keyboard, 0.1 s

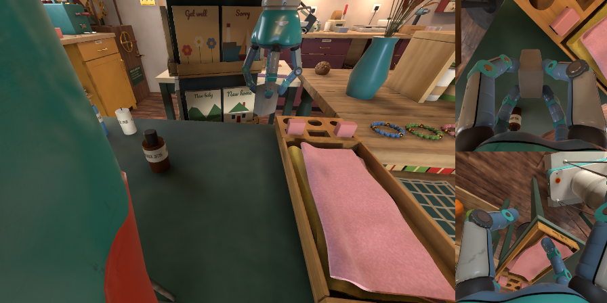R 329 82 -48, -1 100 1, -95 -1 30, 44, tips 0 -29 123, 96 0 109, 0 28 123, -95 0 110. L 85 119 363, 0 100 0, 99 0 -16, 37, tips 0 25 123, 26 0 123, 0 -26 122, -25 0 122. Base. Head 52 38. Camera 252, 0 62 79, 100 0 0

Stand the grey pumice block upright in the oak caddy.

L> d12 r2 s2 e4 x15
